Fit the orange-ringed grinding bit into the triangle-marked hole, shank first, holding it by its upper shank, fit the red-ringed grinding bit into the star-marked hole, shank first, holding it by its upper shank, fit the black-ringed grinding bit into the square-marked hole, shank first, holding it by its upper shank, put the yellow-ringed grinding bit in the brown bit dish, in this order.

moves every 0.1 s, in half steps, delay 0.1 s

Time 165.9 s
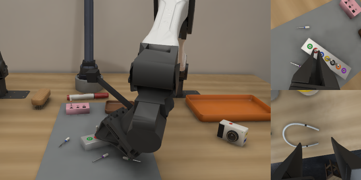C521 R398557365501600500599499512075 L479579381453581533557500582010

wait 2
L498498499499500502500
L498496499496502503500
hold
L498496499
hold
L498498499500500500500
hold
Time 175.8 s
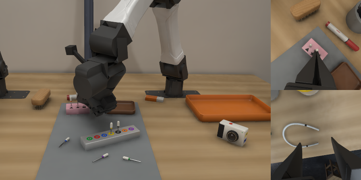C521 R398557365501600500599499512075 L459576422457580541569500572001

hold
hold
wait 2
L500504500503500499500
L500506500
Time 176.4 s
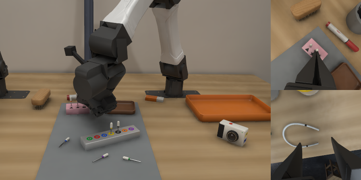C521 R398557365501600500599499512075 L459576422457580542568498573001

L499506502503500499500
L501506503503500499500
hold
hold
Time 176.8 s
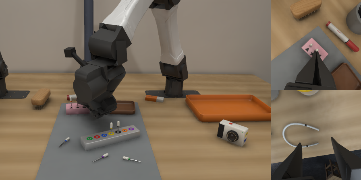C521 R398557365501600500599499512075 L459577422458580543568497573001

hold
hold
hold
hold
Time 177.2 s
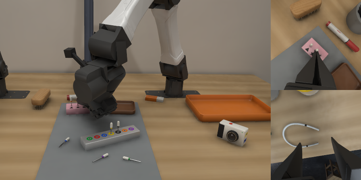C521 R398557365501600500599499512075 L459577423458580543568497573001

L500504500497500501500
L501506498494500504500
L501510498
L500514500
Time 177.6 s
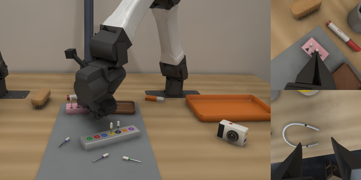C521 R398557365501600500599499512075 L459578422457580541568499573001

L502512501498500499500
hold
L503506499
hold
L503506499498500499510
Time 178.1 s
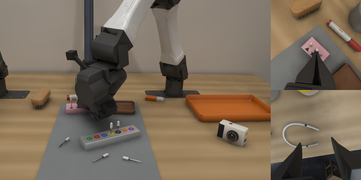C521 R398557365501600500599499512075 L459579423456580541568500573001

L503506499498500499508
hold
L501504498497500496500
hold
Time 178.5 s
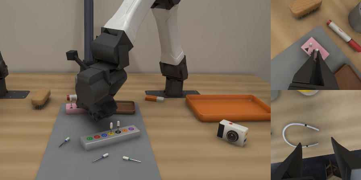C521 R398557365501600500599499512075 L459579423456580541568500573008

hold
hold
L511486490499500497500
L523466480
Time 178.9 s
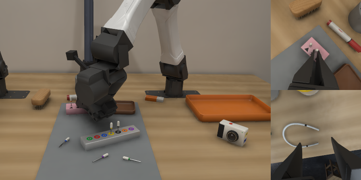C521 R398557365501600500599499512075 L459579423456580541568500573008

L536452466498500499500
L549448453498496499505
L560456436498494499500
L567468426497492496500
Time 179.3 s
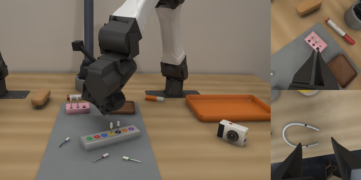C521 R398557365501600500599499512075 L466570416455580541566499575013

L572482419499492497500
L578492418499492497500
L575500418499492497497
L570504425499492497500
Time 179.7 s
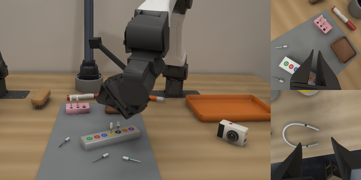C521 R398557365501600500599499512075 L479567400454581537562500578013

L563510435499494497500
L557514446498494499500
L545518457
L533520469501498498500
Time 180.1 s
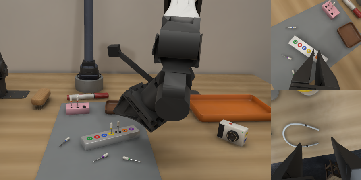C521 R398557365501600500599499512075 L490568388453581534558500581010

L519514483
hold
L504502500500500500500
hold
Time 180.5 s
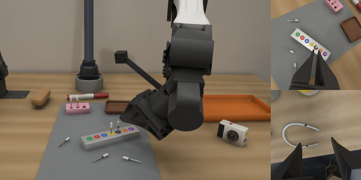C521 R398557365501600500599499512075 L493570385453582533557500582010

L501504503
hold
L500504500
L494518504497500501500
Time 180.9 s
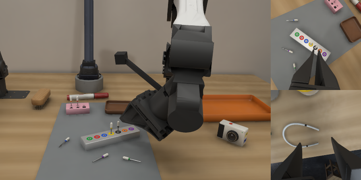C521 R398557365501600500599499512075 L493571385453581534557499582010

L488536507
L487542509497498501500
L487536509499498502500
L491524505
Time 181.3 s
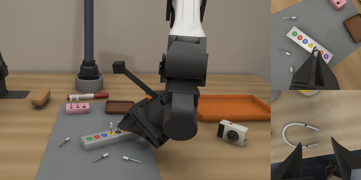C521 R398557365501600500599499512075 L492577387453582533557500582010

L495510502
L497502501
L500500500
hold
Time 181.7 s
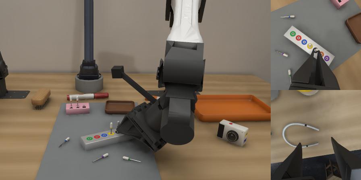C521 R398557365501600500599499512075 L491579387452582533557500582010

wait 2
L496500498504498502500
hold
L496500500502498501500
L497500501
hold
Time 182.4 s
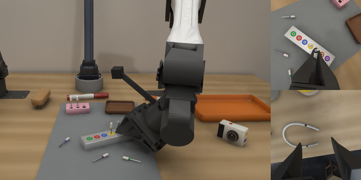C521 R398557365501600500599499512075 L491579387452581533557500582010

hold
L498496499499500502500
L498492499496502503500
hold
hold
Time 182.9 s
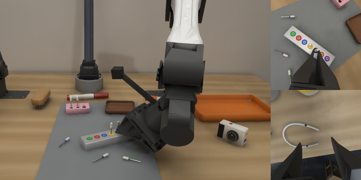C521 R398557365501600500599499512075 L491579387452582533557501582010

L498498499
hold
L498498499499500502500
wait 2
L498500499501500503500
L497502501
L496502500
hold
L498500499
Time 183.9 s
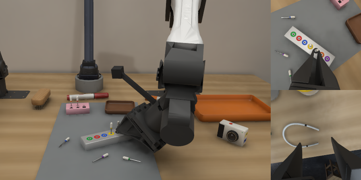C521 R398557365501600500599499512075 L491579387452581533557500582010

hold
hold
L498500499500500500490
hold
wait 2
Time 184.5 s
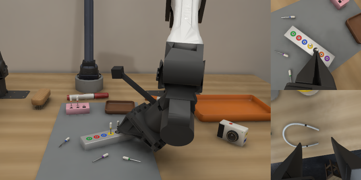C521 R398557365501600500599499512075 L491579387452581533557500582001

hold
hold
hold
L500500500
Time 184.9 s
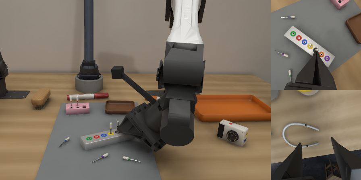C521 R398557365501600500599499512075 L491579387452581533557500582001

hold
hold
L497484501
L494466508
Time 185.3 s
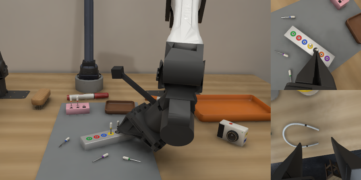C521 R398557365501600500599499512075 L491579387452581533557500582001

L478458527499502502500
L460462552499506502500
L443472572501508503500
L433480583502510501500
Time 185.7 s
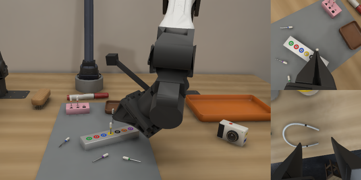C521 R398557365501600500599499512075 L486573393453581534559501580001

L428488590500510500500
L428492590499510502500
L432496585499510502500
L438502577502510501500
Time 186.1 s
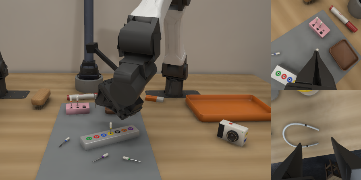C521 R398557365501600500599499512075 L473571410455581537565502576001

L450506567502508501500
L460510554
L474516536500502500500
L486520520
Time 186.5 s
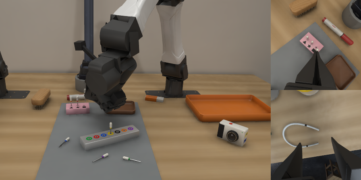C521 R398557365501600500599499512075 L464573422457581539568501573001

L494514508
L496508503502500501500
hold
L498500499
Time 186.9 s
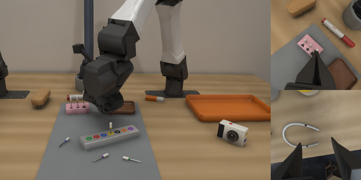C521 R398557365501600500599499512075 L463575423457581540569501572001

hold
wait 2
L498504499501500498500
L501506498502498496500
L501506498
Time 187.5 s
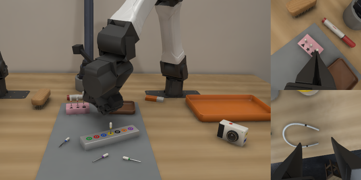C521 R398557365501600500599499512075 L463575423457581540569501572001

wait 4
L502502501500502500500
L501500503499504502500
hold
L500500500499502502500
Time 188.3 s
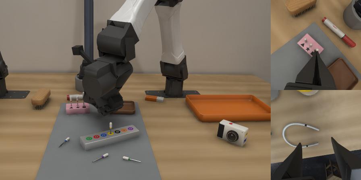C521 R398557365501600500599499512075 L463576423458581540569500572001

hold
hold
L499498502
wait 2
L500502500502500501500
L502506501503500499500
L502508501
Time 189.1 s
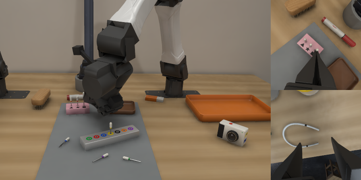C521 R398557365501600500599499512075 L463576423458581540570500572001

L502506501503500499500
hold
hold
hold
L500504500
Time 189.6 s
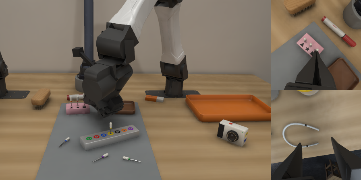C521 R398557365501600500599499512075 L464577423458581541569499572001

L501506498499500502500
L501510498
L501512498
L500510500
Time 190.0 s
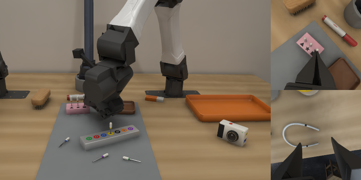C521 R398557365501600500599499512075 L464578423458581541569500572001

hold
hold
L500502500500500500510
L500502500500500500508
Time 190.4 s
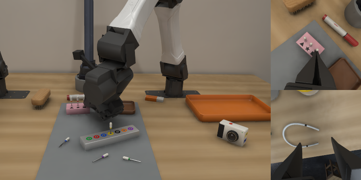C521 R398557365501600500599499512075 L464579423458581541569500572001

hold
hold
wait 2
L511482490
L522462477
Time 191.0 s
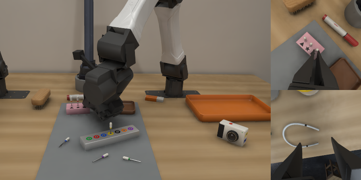C521 R398557365501600500599499512075 L464579423458581541569500572008

L534448457498496499500
L544448437498492499505
L555460418498488499500
L560474407498486499500
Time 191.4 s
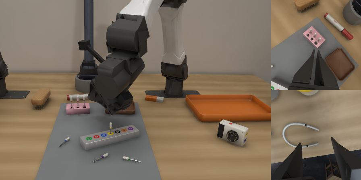C521 R398557365501600500599499512075 L470570414456581539566500575013

L561488401498484499500
L561498401498484499500
L554506411500486500497
L547510425501488498500
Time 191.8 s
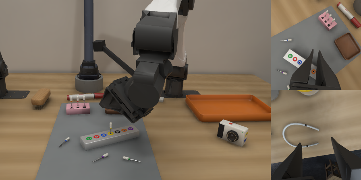C521 R398557365501600500599499512075 L481568395452581533558501581013

L537516442501490498500
L529520458498494499500
L518516476
hold
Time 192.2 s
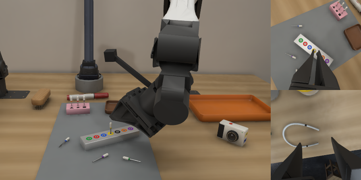C521 R398557365501600500599499512075 L488570385451582530553501585010

hold
L502502501501500498500
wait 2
L493516505503500499500
L484528510504498500500
L484534510
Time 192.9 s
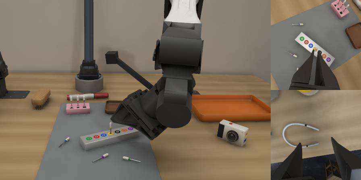C521 R398557365501600500599499512075 L488571384451582530553501585010

L488528507
L493518505
hold
hold
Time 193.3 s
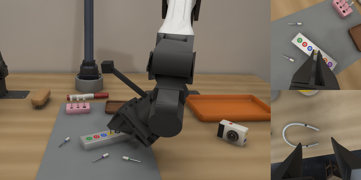C521 R398557365501600500599499512075 L486576386451581531552500585010

L496500500502498501496
hold
hold
L498500499
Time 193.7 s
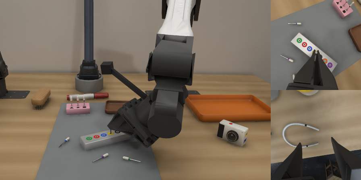C521 R398557365501600500599499512075 L485577386451581531552499585005

hold
hold
L496480503
L496462509499502497500
L500460533487514480500
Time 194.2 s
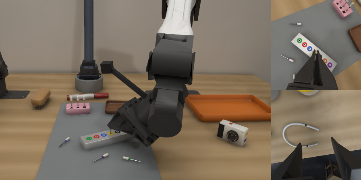C521 R398557365501600500599499512075 L485575386451581531552500585005

L505472558474530463500
L510488571463538453500
L510500571457540450500
L510506571451540454500
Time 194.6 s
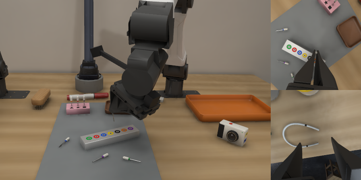C521 R398557365501600500599499512075 L486570397476595522567500574005

L510506571448540457500
L507508572446542460500
L505510571444542464500
L504512569441542469500
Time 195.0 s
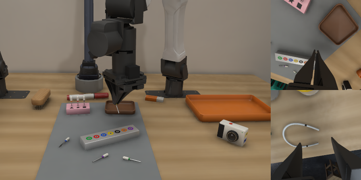C521 R398557365501600500599499512075 L487572411505599491585501552005

L504512571439542475500
L502514570436540480500
L501516567438538486500
L501522554450530489500
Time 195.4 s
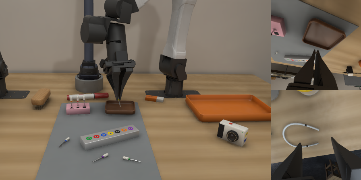C521 R398557365501600500599499512075 L487574424512586451596502527005

L500524536465522494500
L498518517480512499500
hold
hold
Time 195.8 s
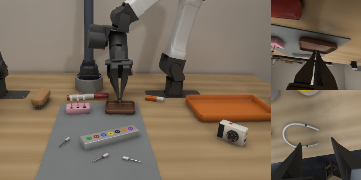C521 R398557365501600500599499512075 L487578431507574433599502513005

hold
L502514496498500499500
L504526495499500497500
L504526495
L503516495
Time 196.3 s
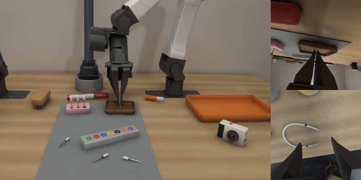C521 R398557365501600500599499512075 L488581431507574433599502513005

L502510496
hold
hold
hold
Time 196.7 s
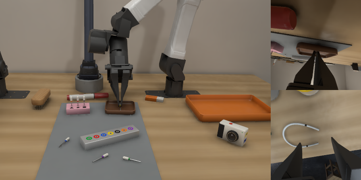C521 R398557365501600500599499512075 L488582430508574433599501512005

L501508498500498500508
hold
hold
hold
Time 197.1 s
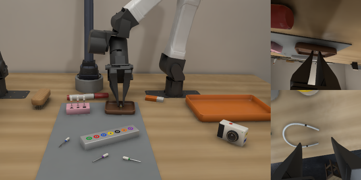C521 R398557365501600500599499512075 L488582430509573432599500513013

L496498503504500502500
L497476505
L499448506504500502531
L499426506
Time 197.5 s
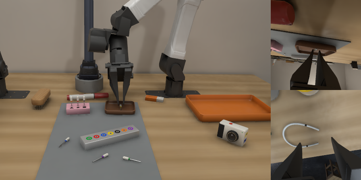C521 R398557365501600500599499512075 L488579430508573433599500513013

L500424504502500501540
L503434504502500501537
L505454504
L503476504
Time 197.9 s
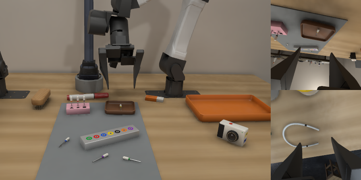C521 R398557365501600500599499512075 L489566430508574433599501512075

hold
hold
L499498502
hold
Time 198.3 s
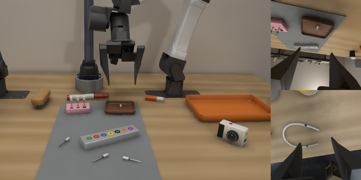C521 R398557365501600500599499512075 L489564431508574433599500512075

hold
hold
hold
hold
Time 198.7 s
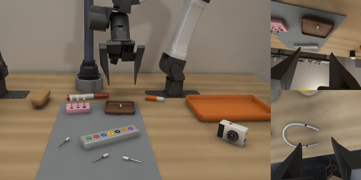C521 R398557365501600500599499512075 L489564431508574433599500512075

hold
hold
hold
hold
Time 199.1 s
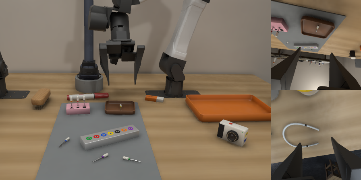C521 R398557365501600500599499512075 L489564431508574433599500512075

done
